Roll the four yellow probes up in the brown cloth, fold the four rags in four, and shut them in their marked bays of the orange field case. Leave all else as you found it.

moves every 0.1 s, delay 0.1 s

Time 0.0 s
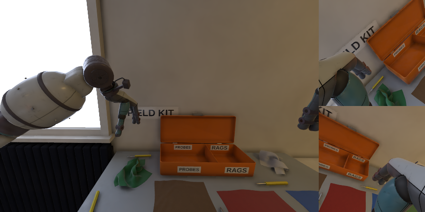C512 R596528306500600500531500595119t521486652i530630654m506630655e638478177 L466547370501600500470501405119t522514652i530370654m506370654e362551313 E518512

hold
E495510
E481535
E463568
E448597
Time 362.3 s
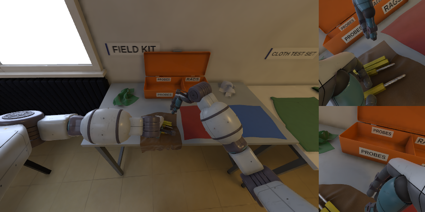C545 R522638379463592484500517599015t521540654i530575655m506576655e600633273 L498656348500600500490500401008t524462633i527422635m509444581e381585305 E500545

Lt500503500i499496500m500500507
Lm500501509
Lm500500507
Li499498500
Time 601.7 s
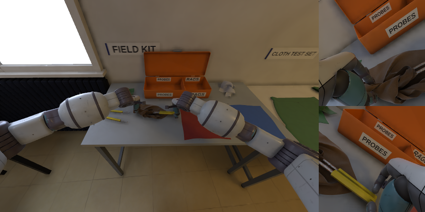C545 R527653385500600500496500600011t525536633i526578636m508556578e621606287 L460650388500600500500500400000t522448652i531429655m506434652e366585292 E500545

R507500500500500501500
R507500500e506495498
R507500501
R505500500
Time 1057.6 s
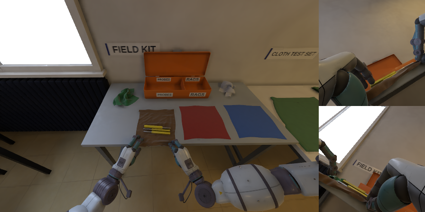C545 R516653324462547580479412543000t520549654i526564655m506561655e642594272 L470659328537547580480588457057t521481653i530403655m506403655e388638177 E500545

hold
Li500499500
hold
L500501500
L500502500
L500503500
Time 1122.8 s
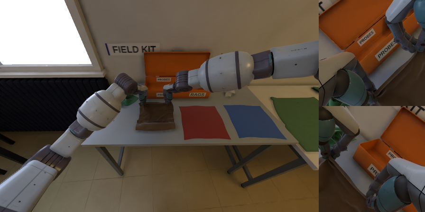C545 R514630391500600500468500595000t524555651i530571654m506566652e614525317 L472634393500600502474502404000t519450654i527437655m505439655e391618287 E500545

R501490485504502501500e512497492 L499487486502502499500
R500490484504501501500e512500492 L500488485502502499500
R501493484503500501500e513504492 L499490484502502499500
R500491484504499501500e512501492 L500489484503502499500
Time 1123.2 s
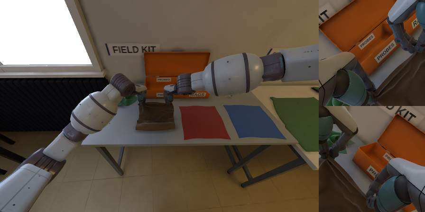C545 R514627385498600506470494595000t523555651i530571654m506566652e619525314 L472629387502600505471506404000t519450654i527437655m505439655e387618284 E500545

R500492484503499501500e511500492 L500491483503502499500
R500492483503499501500e513500491 L500491483503502499500
R500492483503498502500e512501491 L499491483504502499500
R500495483504498501500 L500494482504502499500
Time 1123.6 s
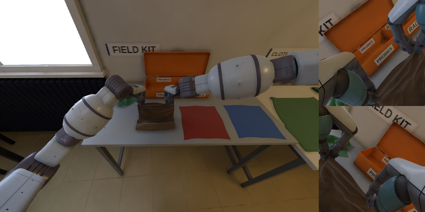C545 R514623379496599511469488594000t523555651i530571654m506566652e623525310 L471624381504599511469511406000t519450654i527437655m505439655e383619280 E500545

R500493484504498501500 L500492482504502499500
R500494482504498502500 L500493482504502498500
R501497482504498502500 L500496481504502498500
R500498481505498502500e511509491 L499497481505502498500
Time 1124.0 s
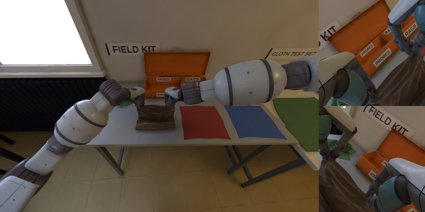C545 R514620372494598517466482592000t524555651i530571654m506566652e629527306 L471621373506598517467518407000t519451654i527437655m505439655e379620274 E500545

R500500481505498502500e511509491 L499499480505502498500
R500501481505498502500e511511491 L499500480505502498500
R501501482505498502500e512513490 L500501480505502497500
R501501482505498502500e511514490 L500501481506502497500
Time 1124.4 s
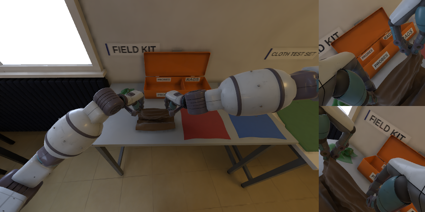C545 R514620365491597524465474590000t524555651i530571654m506566652e634531302 L471621365509597524465525410000t519451654i527438655m505439655e374621266 E500545

R501501483505499502500e508511492 L500501483505502498500
R500501486504499502500 L500502485504501499500
R499501490503499501500 L500501489503501499500
R500501494502499501500 L500501493502501499500
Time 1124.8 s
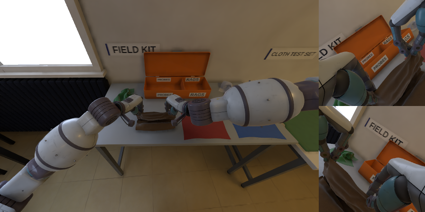C545 R514620359487595530464467587000t524555651i530571654m506566652e637536299 L471621359512595530464533413000t519451654i527438655m505439655e370623257 E500545

L499500497
hold
R500500500
hold
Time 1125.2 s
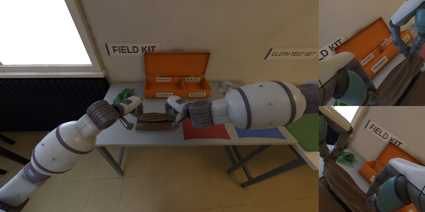C545 R514620358487594531464466587000t524555651i530571654m506566652e638538298 L471621358513594531463534413000t519451654i527438655m505439655e368623254 E500545

hold
hold
hold
hold
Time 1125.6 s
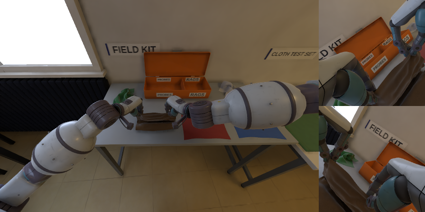C545 R514620358487594531463466587000t524555651i530571654m506566652e638538298 L471621358513594531463534413000t519451654i527438655m505439655e368623254 E500545

hold
hold
hold
hold
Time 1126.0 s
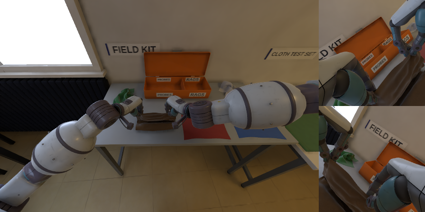C545 R514620358487594531463466587000t524555651i530571654m506566652e638538298 L471621358513594531463534413000t519451654i527438655m505439655e368623254 E500545

hold
hold
hold
hold
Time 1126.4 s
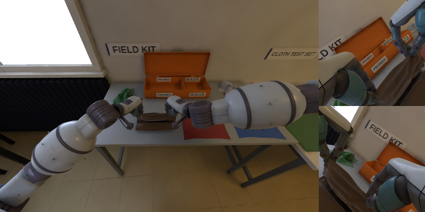C545 R514620358487594531463466587000t524555651i530571654m506566652e638538298 L471621358513594531463534413000t519451654i527438655m505439655e368623254 E500545

hold
hold
hold
hold
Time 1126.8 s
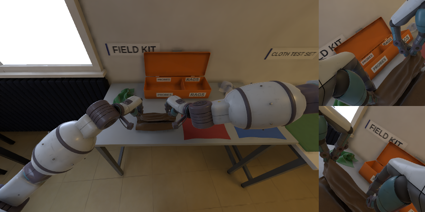C545 R514620358487594531463466587000t524555651i530571654m506566652e638538298 L471621358513594531463534413000t519451654i527438655m505439655e368623254 E500545

hold
hold
hold
hold
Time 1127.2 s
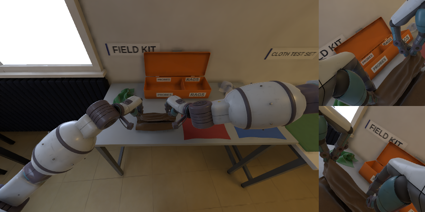C545 R514620358487594531463466587000t524555651i530571654m506566652e638538298 L471621358513594531463534413000t519451654i527438655m505439655e368623254 E500545

hold
hold
hold
hold
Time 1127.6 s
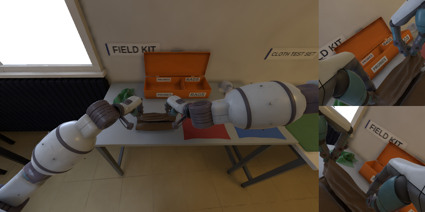C545 R514620358487594531463466587000t524555651i530571654m506566652e638538298 L471621358513594531463534413000t519451654i527438655m505439655e368623254 E500545

hold
hold
hold
hold
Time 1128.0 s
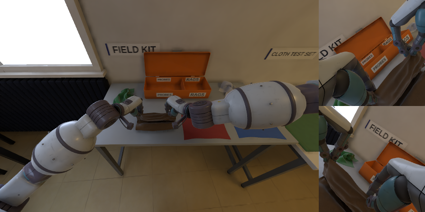C545 R514620358487594531463466587000t524556651i530571654m506566652e638538298 L471621358513594531463534413000t519451654i527438655m505439655e368623254 E500545

hold
R500501498501500500500 L500501498501500499500
R500503496502499500500 L500502496502501499500
R501505492503499501500 L500504492503501499500
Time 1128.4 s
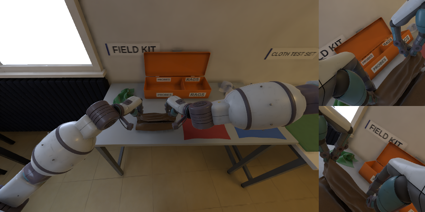C545 R514621357487594532463465586000t524556651i530571654m506566652e639539297 L471622357514594532463535414000t519451654i527438655m505439655e368623253 E500545

R501505490504499502500 L500505490504501498500
R501507487505498503500 L500507487505502497500
R501508485506498503500e508516491 L500508485506502497500e489500473
R501509484506498503500 L499509484506502497500e489500471
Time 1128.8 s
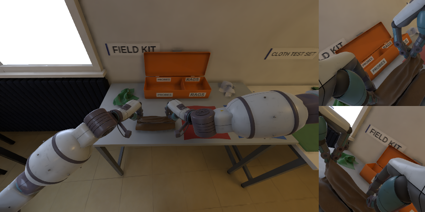C545 R514623352483591538463458583000t524556651i530571654m506566652e642545294 L471624353517591538463542417000t519451654i527438655m505439655e365624244 E500545

R500509485506498503500 L499508484506502497500
R501510485506497503500 L499509485506503497500
R501510485506498503500 L499510486507502497500
R501511485506498503500 L500511486506502497500
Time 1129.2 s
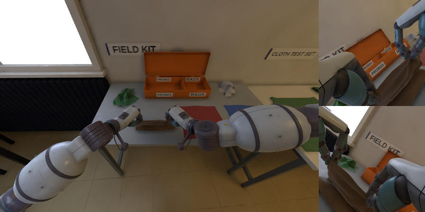C545 R514626347478587544462451578000t524556651i530571654m506566652e644550291 L471627347522587544462549422000t519451654i527438655m505439655e362624235 E500545

R501512486506498503500 L500511486506502497500
R501513488506498503500e504517490 L499512488506502497500
R500514489506498503500 L500514489506501497500
R500515489506498503500 L500514490506501497500
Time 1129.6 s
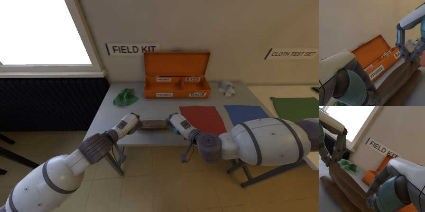C545 R514631342474582551462443573000t524556651i530571654m506566652e647558286 L471632342527582551462557427000t519451654i527438655m505439655e361625223 E500545

R501516489505499503500 L500515490506501497500
R501515490505499503500 L499515490506501497500
R501515491505499503500e500516494 L499515491505501497500
R501516491505499503500e500515495 L500515491505501497500
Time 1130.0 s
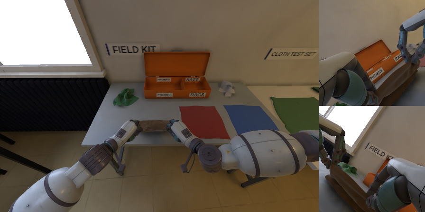C545 R514636338469577556463436568000t523556651i530571654m506566652e647566283 L471637338531576557463564433000t519451654i527438655m505439655e364628210 E500545

R501516491506499503500e499515495 L500515492505501497500
R501516492505499503500e499516494 L499516493505501497500
R501516493505499502500e498515495 L499516493505501497500
R500515494504499502500e498514497 L499515494505501497500
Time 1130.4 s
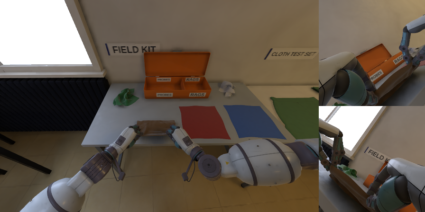C545 R514642335466571561465430562000t523556651i530571654m506566652e647572280 L471643335535571561465570438000t519451654i527438655m505439655e368630200 E500545

R500512496504499502500 L500511496504501498500
R500510496 L500509497503500498500
R500506498502500501500 L500506499
L500504499
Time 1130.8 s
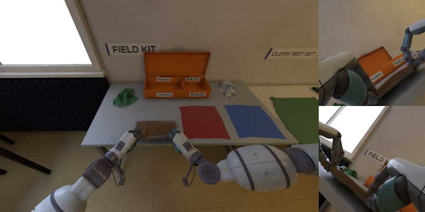C545 R514646333464568564466426559000t523556651i530571654m506566652e646576279 L471647333537567565467574442000t519451654i527438655m505439655e373633192 E500545

hold
hold
R500500500
hold
hold
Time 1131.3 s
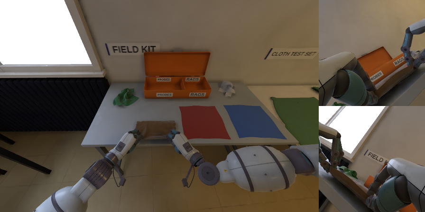C545 R514647333463567565466426558000t523556651i530571654m506566652e646577279 L471648333537567565467575442000t519451654i527438655m505439655e374633191 E500545

hold
hold
hold
hold
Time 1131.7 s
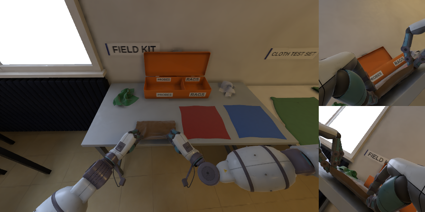C545 R514647333463567564466426558000t523556651i530571654m506566652e646577279 L471648333537567565467575442000t519451654i527438655m505439655e374633191 E500545

hold
hold
hold
hold
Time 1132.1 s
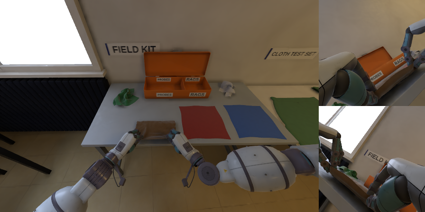C545 R514647333463567564466426558000t523556651i530571654m506566652e646577279 L471648333537567565467575442000t519451654i527438655m505439655e374633191 E500545

hold
hold
hold
hold
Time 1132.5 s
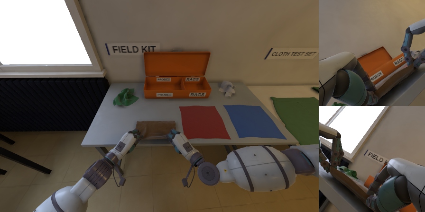C545 R514647333463567564466426558000t523556651i530571654m506566652e646577279 L471648333537567565467575442000t519451654i527438655m505439655e374633191 E500545

hold
hold
hold
hold
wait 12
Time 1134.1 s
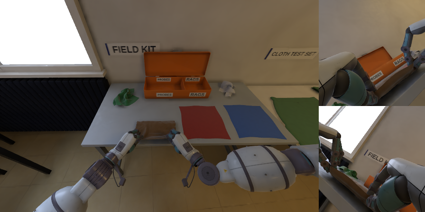C545 R514647333463567564466426558000t523556651i530571654m506566652e646577279 L471648333537567565467575442000t519451654i527438655m505439655e374633191 E500545

R500501499501500501500 L500500499501500500500
L500501499501500499500
R500502497502500501500 L500502498502501498500
R501501496503500502500 L499502498503501498500
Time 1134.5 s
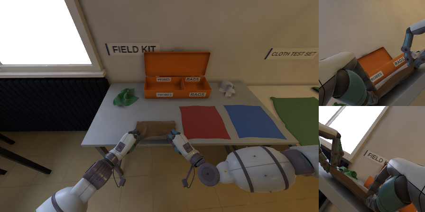C545 R514647333463566565467425557000t523556651i530571654m506566652e646578279 L471648333537566565467575443000t519451654i527438655m505439655e375633190 E500545

R501503495504500503500 L499503498504500498500
R501503495505500503500 L499503498505500498500
R501504495505500503500 L499503497505500497500
R501504495504500503500 L499503497505500497500
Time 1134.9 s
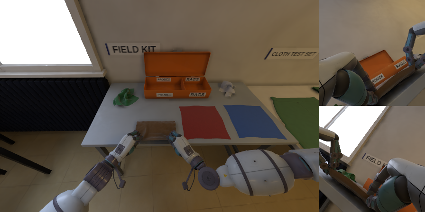C545 R514648331461561568469421553000t523556651i530571654m506566652e646581277 L471649332540561568469579447000t519451654i527438655m505439655e378635187 E500545

R500503495504500502500 L499504497504500498500
R500502495504500502500 L499503498503500498500
R501502496 L499502499502500498500
R501502498502500501500 L500502500502500499500
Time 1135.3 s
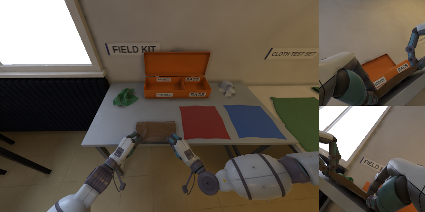C545 R514649329459556572472417548000t523556651i530571654m506566652e645584276 L471650331542556571472583452000t519451654i527438655m505439655e383637182 E500545

Re498499502
hold
hold
hold
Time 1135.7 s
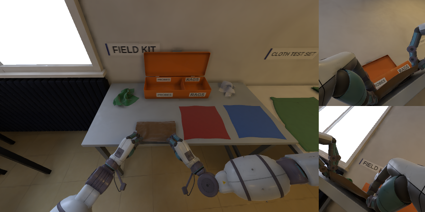C545 R515649329458554573473416547000t523556651i530571654m506566652e645585277 L471650332542554573472584453000t519451654i527438655m505439655e385638182 E500545

hold
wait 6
R500499500 L500499500
R499498501t501517493i499484494m500497499 L500498500t505472489i501517493m501508496
R499497501t499503498i499492497m500502500 L500497501t504485495i501508497m501502498
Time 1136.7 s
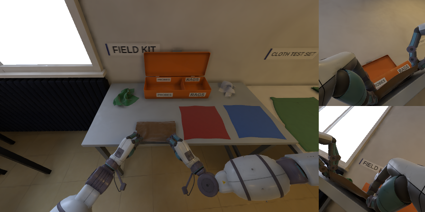C545 R515649329458554573473416547000t523556651i530571654m506566652e645585277 L471650331542555572472584453000t519451654i527438655m505439655e385638182 E500545

R499497501t498492502i500498500m500504502 L501497501t503493498i502502499m501499499
R499497501t498486502i500503500m500509502 L501497501t503499499i502493501m500495500
R499497501t499483502i500506500m500509502 L501497501t503503499i502491500m500492500
Rt500489501 Lt503508498i502486499m500488499
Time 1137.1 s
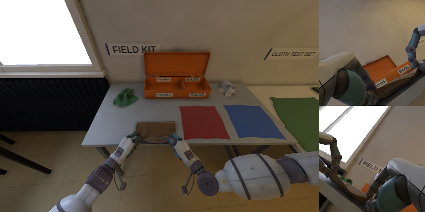C545 R514648329458554573473416547006t521545653i530572654m506572654e645584277 L471649332542555572472584453000t520451654i529433655m506435654e384638182 E500545

R500499500t500497500 Lt502511499m500489500
Lt500507500i500495500m500494500
hold
Ri500499500 Li499502500
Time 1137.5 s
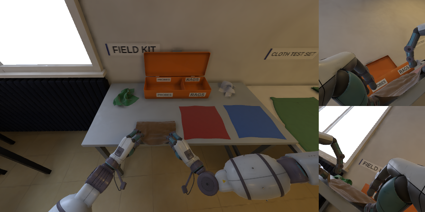C545 R514648329458554573473416547017t521539653i530577654m506576655e645584277 L471649332542555572472584453017t522461653i530422655m506423654e384638182 E500545

hold
R500500499 L499500498
R501500497 L499500496
R503501494i500501500 L497501492i500499500
R504501491499499500500 L496501489
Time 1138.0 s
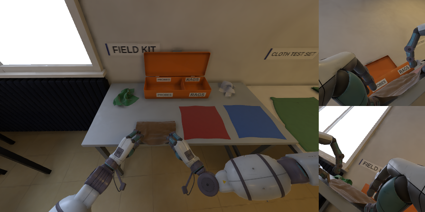C545 R514648329458554573473416547016t521539653i530576654m506576655e645584276 L471649331542555572472584453017t522461653i530424654m506423654e384637182 E500545

R505501488t500499500m500501499 L494501485499500500500t500501500m500499500
R507500486499498500500i500501500e507495493 L491500483499501500500
R509499486498497499500t500497500i500503500m500503500 L487500483498504501500t500502500i500499500m500498500
R510495489495496497500 L484498487497506502500
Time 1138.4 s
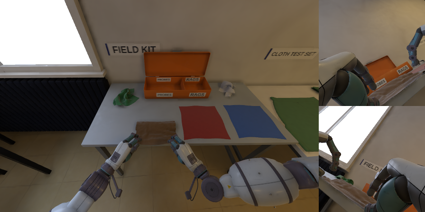C545 R517648323457555571472417548018t521539653i530577654m506577654e647583274 L467649325543555571472583452019t522462653i530423654m506422654e382634176 E500545

R509490497493496495500t500497500i500503500m500503500e518479483 L480495494496507503500i500498500
R506487504491497494500t500495500i500505500m500505500 L479494500496508504500t500501500
R505485510490498493500t500497500i500503500m500503500 L479493505495509504500t500502500i500498500m500499500
R503484512489498493500t500495500i500505500m500505500 L479492508495509504500
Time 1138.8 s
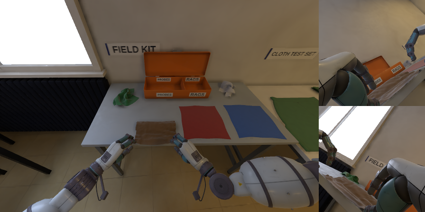C545 R520644322458565563464424554028t521534653i530582654m506582654e653575268 L460647322547561564463579451022t522463653i530421654m506421654e364621181 E500545

R502484513489499493500t500498500i500502500m500502500 L479492508496509504500m500498500
R502484513489499494500t500495500i500505500m500505500 L479492507496509504500t500501500i500499500
R501484513490500494500t500498500i500502500m500502500 L480492507496509504500t500501500i500498500m500498500
R498485514491501494500t500495500i500505500m500505500e497476515 L480492507495508504500
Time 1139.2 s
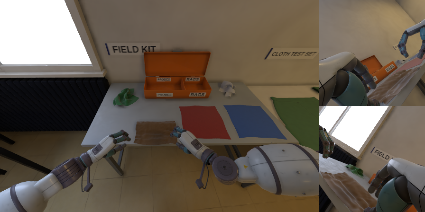C545 R522638327464578551456437564036t521530653i530587654m506587654e656565268 L451644325551567553453574452025t521465653i530419654m506419654e345602195 E500545

R495488515491502495500t500497500i500502500m500502500e492479521 L479492507495508505500t500502500m500499500
R493490516492504496500t501495500i500505500m500505500e489482525 L479491508496509504500
R492492516493505496500t501498500i500502500m500502500 L479493509496510504500i500499500m500499500
R492491516493506496500t500495500i500504500m500505500 L480494510496510503500t500501500
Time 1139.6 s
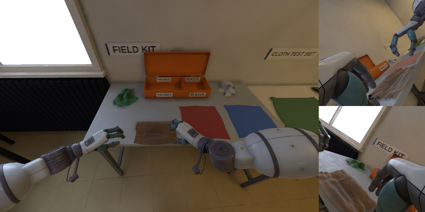C545 R519634334472586542455450574046t521525653i530592654m506592654e653556278 L442640328553574542441567455028t521467653i530418654m506418654e332577213 E500545

R492491515493506496500t500497500i500502500m500502500 L480496513498511502500e492472527
R492491515493506496500t500495500i500505500m500505500 L482500515499513501500e499493522
R491491516494505496500t500498500i500502500m500502500 L483503517500514500500e503507521
R491491517494505496500t500495500i500505500m500505500 L484504519500514499500
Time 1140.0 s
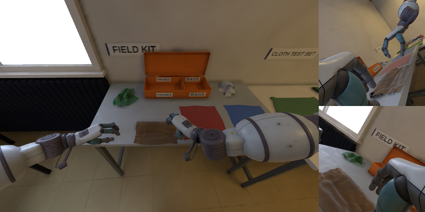C545 R517631339479591536459458581054t521521653i530595654m506596654e648551286 L435640332557576532434565463029t521467653i530417654m506417654e330570221 E500545

R491493516494506496500t500497500i500502500m500502500 L484506519500514499500
R492491516494506496500t500495500i500505500m500504500 L485505519500515499500
R492492515494505496500t500498500i500502500m500501500e481481522 L486505518500514499500
R493493514494504497500t500495500i500504500m500504500e483482518 L488504516500512500500
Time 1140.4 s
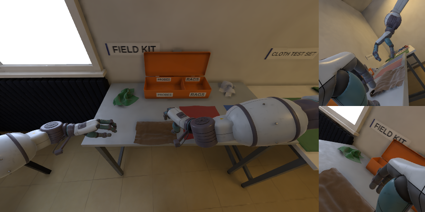C545 R514628345486595529463468587063t521517653i530600654m506600655e641545295 L429641339564574520429567478030t521467653i530417654m506417654e333577229 E500545

R494494511496504498500t500498500i500502500m500502500e487487514 L491503512500509500500
R496496507497503498500t500495500i500505500m500505500 L494502509500506500500
R498497503t500494500i500506500m500507500 L497501505500504500500
hold
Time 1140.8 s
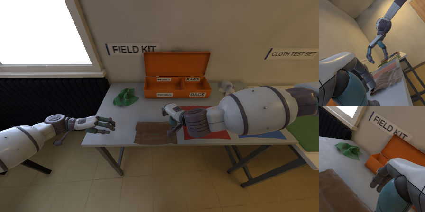C545 R512626349491597524467474591074t521511653i530605654m506605655e634539302 L426643343566574512427567487030t521467653i530417654m506417654e337584238 E500545

Rm500503500
hold
hold
R498502502499501500500
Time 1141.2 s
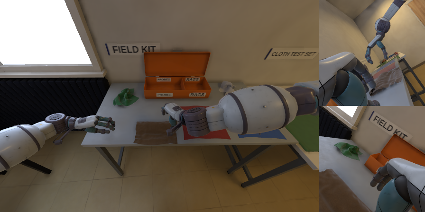C545 R512626349491597524467474591079t521508653i530608654m506608654e634539302 L426643344566574512427567487030t521467653i530417654m506417654e337585238 E500545

R495503503498503500500
R491505505497505499500
R488507506496506499500t501499500i500501500
R485509508495507498500
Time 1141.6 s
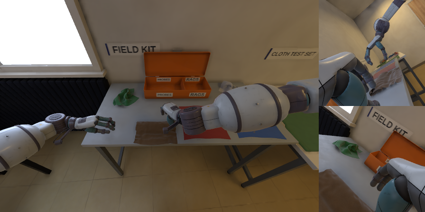C545 R509628350492597522471477593079t521508653i530608654m506608654e631540305 L426643344566574512427567487030t521467653i530417654m506417654e337585238 E500545

R484510509494509498500e471501523
R482510509494509498500e469501523
R482510509494509498500t500499500m500501500e469502521
R482511509494509498500e469504520
